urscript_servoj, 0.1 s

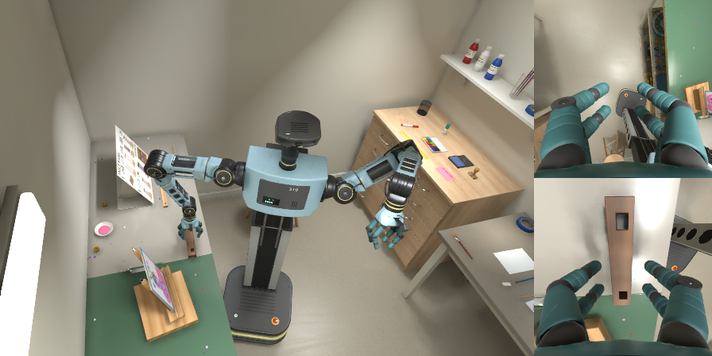R joints 21 92 -120 117 -22 -26 -1, 18 -407 73, 0 0 -100, -34 94 0, 55, tips 19 -36 131, 19 36 131, -19 36 131, -19 -36 131. L joints 32 131 4 119 -45 87 -51, 338 336 646, 31 0 -95, 26 -96 9, 36, tips 19 26 131, 19 -26 131, -19 -26 131, -19 26 131. Torso joints 887. Base. Camera 1074 -96 1589, -71 2 -70, -9 99 12
servoj([0.3652, 1.6112, -2.0987, 2.0446, -0.3821, -0.4611, -0.0249]) # right
rq_move(128) # right
set_thumb([0.019, -0.036, 0.131]) # right
set_index([0.019, 0.036, 0.131]) # right
set_middle([-0.019, 0.036, 0.131]) # right
set_ring([-0.019, -0.036, 0.131]) # right
servoj([0.5576, 2.2872, 0.0666, 2.0748, -0.7935, 1.5145, -0.8828]) # left
rq_move(174) # left
set_thumb([0.019, 0.026, 0.131]) # left
set_index([0.019, -0.026, 0.131]) # left
set_middle([-0.019, -0.026, 0.131]) # left
set_ring([-0.019, 0.026, 0.131]) # left
set_torso([0.887])
set_base([0.000, 0.000, 0.0000])

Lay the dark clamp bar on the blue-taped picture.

servoj([0.3534, 1.4885, -2.0987, 1.9226, -0.3910, -0.4555, 0.0465]) # right
rq_move(129) # right
rq_move(172) # left
set_index([0.019, -0.027, 0.131]) # left
set_middle([-0.019, -0.026, 0.132]) # left
set_base([0.000, 0.000, 0.0001])
